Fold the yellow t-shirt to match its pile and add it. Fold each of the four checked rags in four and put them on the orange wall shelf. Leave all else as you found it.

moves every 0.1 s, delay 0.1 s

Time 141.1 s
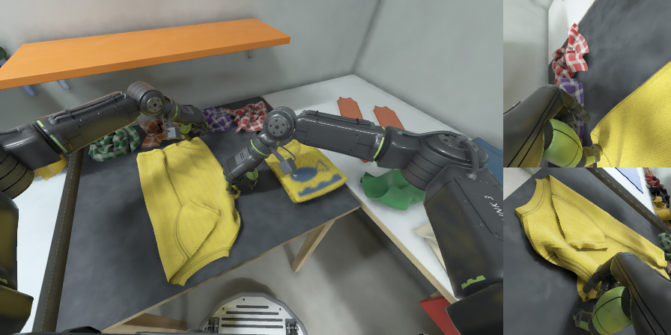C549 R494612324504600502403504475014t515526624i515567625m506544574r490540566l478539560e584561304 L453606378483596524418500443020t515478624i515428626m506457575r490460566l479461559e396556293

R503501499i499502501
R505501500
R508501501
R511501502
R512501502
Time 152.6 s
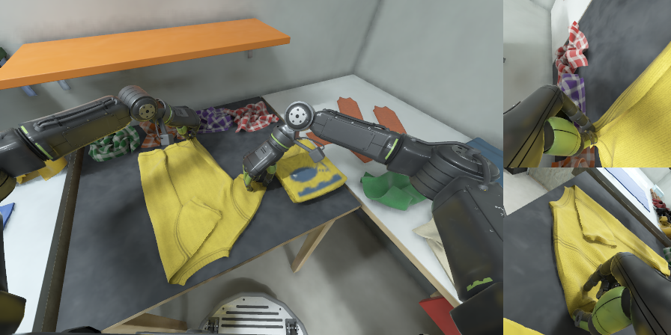C549 R506613328498600499409498458016t515526624i515570626m506544574r490540566l479539560e590565301 L449605376481593530418502443000t514460625i517448626m506455563r490457556l478458551e392556290

R501502499
Ri500499500
hold
Rt500503501i500494500
R500502498
R499502498t500504500i500494500
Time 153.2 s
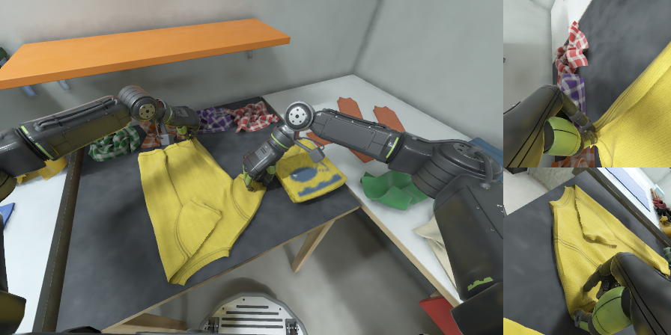C549 R506612328498600499409498458014t515526624i515566626m506544574r490540566l479539559e590564301 L449605376481593530418501443000t514460625i517448626m506455563r490457556l478458551e392556290

R498503498t500506500i500494500
R498503497t500506500i500494500
R498503497i501493500
R498503497t501506500i501493500
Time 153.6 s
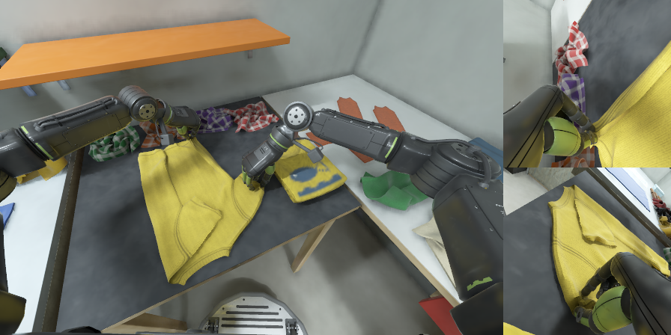C549 R505612328498600499409498458004t514532625i516558626m506544574r490540566l479539559e590565301 L449605376481593530418501443000t514460625i517448626m506455563r490457556l478458551e392556290

R498503497t501506500i501493500
R498503497t501506500i501493499
R497503497t500506500i501492498
R497503497
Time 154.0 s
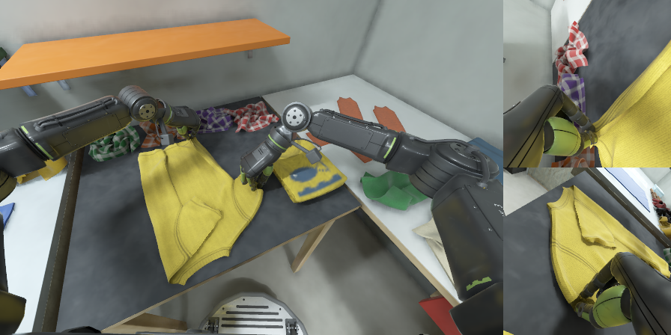C549 R504612327498600499409498458000t515536625i517552626m506544574r490540566l479539559e589565301 L449605376481593530418501443000t514460625i517448626m506455563r490457556l478458551e392556290

R498503497t501508497i501492497
R498503497t501514495i502487495m500500497r500500497l500500498
Rt502518493i503483493
Rm500500497r500500497l501500497
